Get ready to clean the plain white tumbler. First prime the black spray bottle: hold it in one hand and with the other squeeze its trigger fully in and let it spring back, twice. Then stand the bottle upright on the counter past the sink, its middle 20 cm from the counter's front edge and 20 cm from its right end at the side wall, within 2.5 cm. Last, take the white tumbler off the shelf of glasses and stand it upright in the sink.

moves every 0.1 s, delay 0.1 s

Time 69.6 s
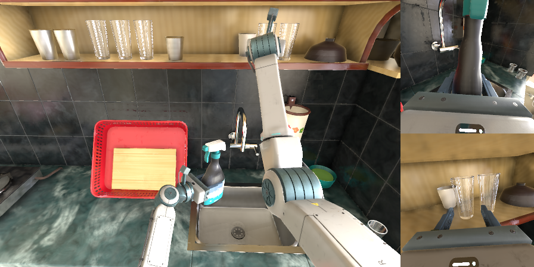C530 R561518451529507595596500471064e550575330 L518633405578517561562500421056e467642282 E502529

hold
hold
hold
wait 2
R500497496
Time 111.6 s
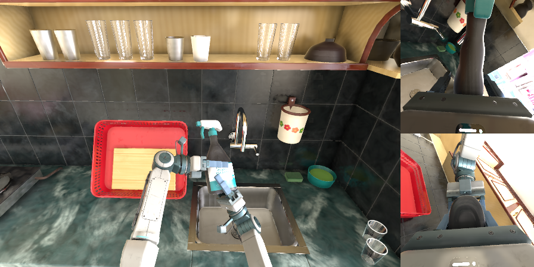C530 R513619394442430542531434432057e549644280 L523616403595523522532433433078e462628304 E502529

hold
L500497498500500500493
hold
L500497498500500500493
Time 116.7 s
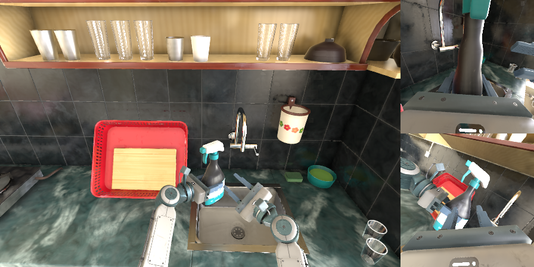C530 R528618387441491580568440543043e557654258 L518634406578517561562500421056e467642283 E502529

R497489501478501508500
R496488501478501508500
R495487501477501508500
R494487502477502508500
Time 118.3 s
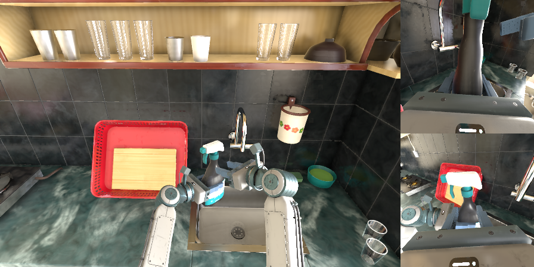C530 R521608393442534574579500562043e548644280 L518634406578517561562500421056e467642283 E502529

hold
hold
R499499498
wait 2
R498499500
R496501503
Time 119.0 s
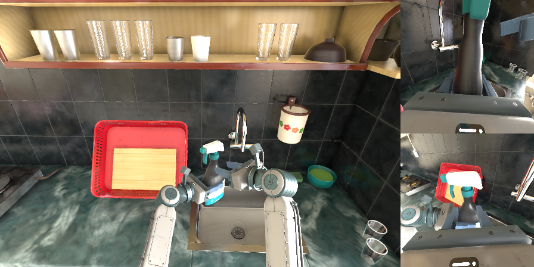C530 R521608393442534574579500562043e547644280 L518634406578517561562500421056e467642283 E502529

R493503508500500501500
R490504512
R487504516
R485504517500499500500
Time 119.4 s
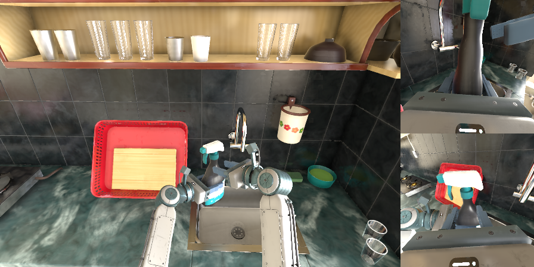C530 R519610396442534574579501562043e546643281 L518634406578517561562500421056e467642283 E502529

R485502517
R486499515
R488498513
R490498510
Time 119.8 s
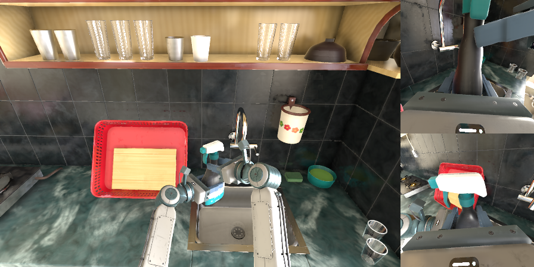C530 R514611403441534573578501562043e543640285 L518634406578517561562500421056e467642283 E502529

R493498506
R496498503
R498498500
hold
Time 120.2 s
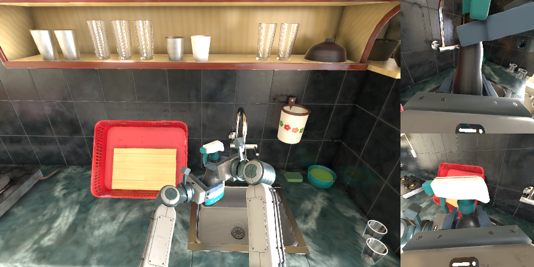C530 R511611406441534573578501562043e541638287 L518634406578517561562500421056e467642283 E502529

hold
R500497498500500500493
hold
hold
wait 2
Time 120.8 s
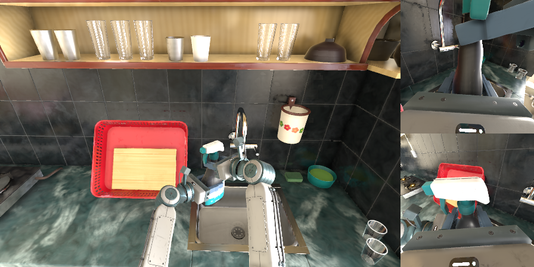C530 R511611406441534573578501562043e541638287 L518634406578517561562500421056e467642283 E502529

R500498497500500500493
hold
R499498497500500500493
hold
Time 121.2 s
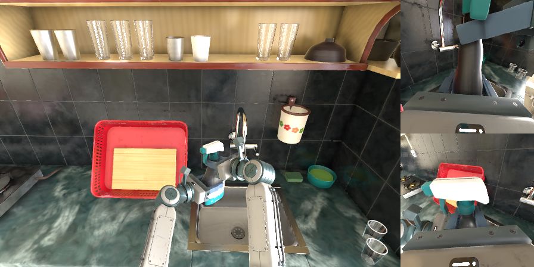C530 R511611406441534573578501562031e541638287 L518634405578517561562500421056e467642283 E502529

hold
hold
R500498498
hold
hold
L500496498500500500536
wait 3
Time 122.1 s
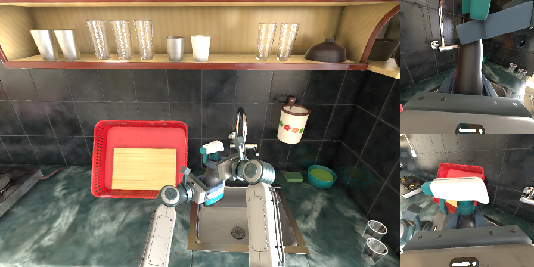C530 R511611406441534573578501562030e541638287 L518634405578518561562500421056e467642283 E502529

hold
hold
hold
hold
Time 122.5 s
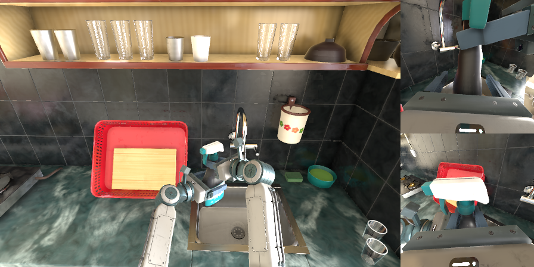C530 R511612406441535573578501562030e541638287 L518633406578517561562500421092e467642283 E502529

L498499496
L495499494
L489498490
L482498484
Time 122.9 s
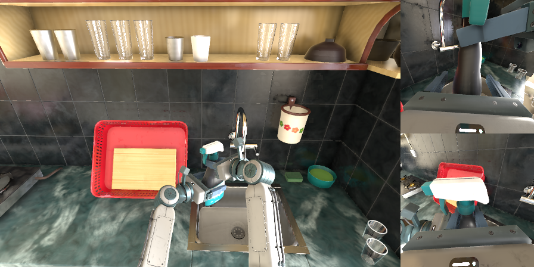C530 R511611406441535573578501562030e541638287 L517633405578518561562500421092e467642283 E502529

R503497497501501500500 L473498477
R508498497 L465499471500499501500
R519501498501502500500 L459498468499498502500
R532504499500503500500 L456497467497497503500
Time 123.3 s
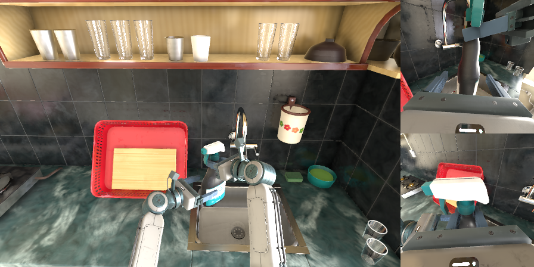C530 R513612406442534574579501562030e542639287 L508634397577518561562500422092e462647277 E502529

R547508500500505500500 L453496466495495505500
R559511500500506500500 L451495466493493506500
R566513500500506500500 L449494465492491508500
R568512500501506499500 L447494465491490509500
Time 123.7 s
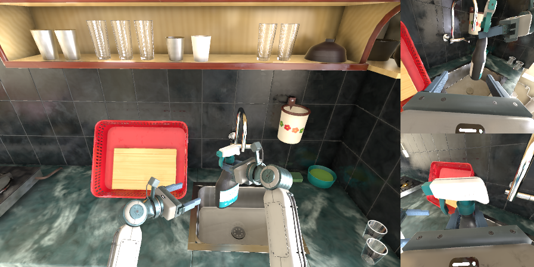C530 R526615407445535576581501558030e554641286 L493633388573525564566499425092e451652268 E502529

R568512499500507499500 L446493464490489509500
R568512499500507500500 L444493464490489509500
R568511499500507500500 L444493465490489509500
R568511498501507500500 L446494466490489509500
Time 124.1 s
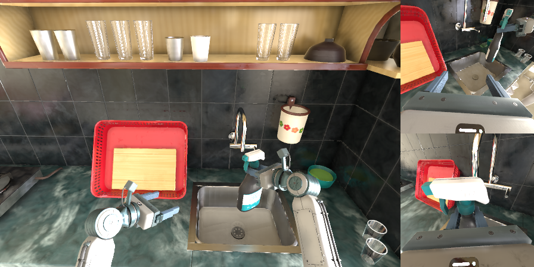C530 R552621408452535580586501551030e574643283 L472631375559542569576498435092e436655260 E502529

R568511498501507499500 L452494470491490508500
R568512497500507499500 L460495474492491507500
R569511497500508499500 L469495480494494506500
R569510496500508500500 L478496486496496504500
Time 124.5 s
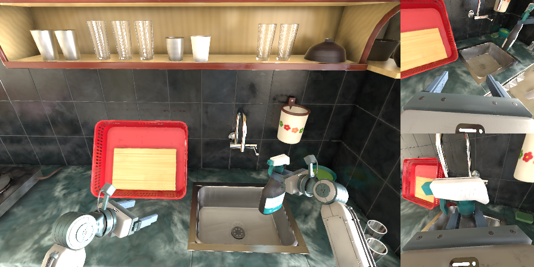C529 R576626408459534584590501544030e592642278 L456630365547554570583499445092e418653255 E502529

R569510495500508500500 L487498491
R568510495500508500500 L494499495499498501500
R568510494500508500500
R568510494500509500500 L499498498
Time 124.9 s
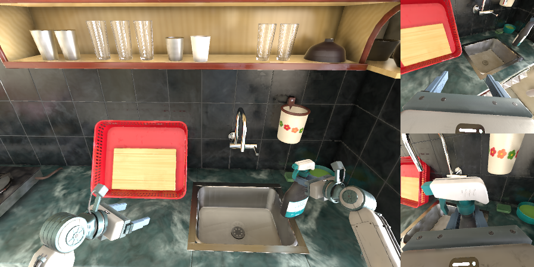C530 R600631407467535588594501535030e608637272 L452629363543557570585500447092e411651253 E502529

R568510493500509499500
R567511492500509499500 L498498498
R565512491500509499500
R562515490500509500500
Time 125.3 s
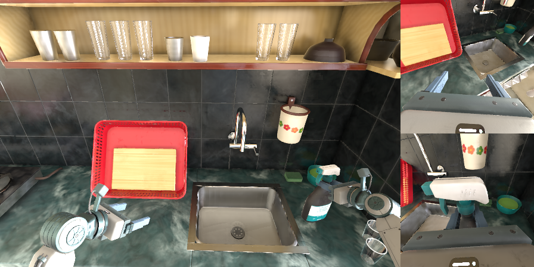C530 R624636405476535591597501525030e619632268 L452629363543558570585500448092e411652253 E502529

R554517491500508500500
R541520492500507500500
R526519494500505500500
R511517496
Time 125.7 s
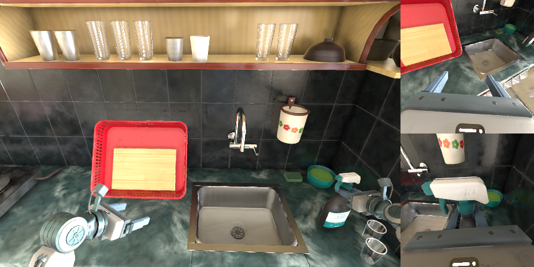C529 R642644403484535592599501516030e625629265 L451629363543558570585501448092e410652253 E502529

R502512497
R498507497
R498502497
hold
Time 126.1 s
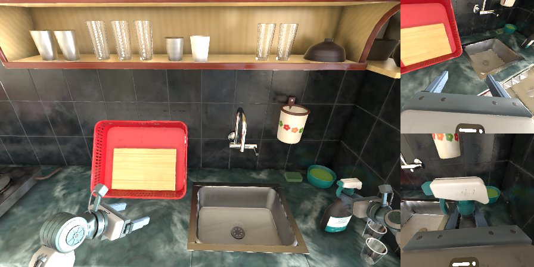C530 R644650403486535593599501515030e624629265 L451629363543558570585500448092e411651253 E502529

hold
hold
hold
hold
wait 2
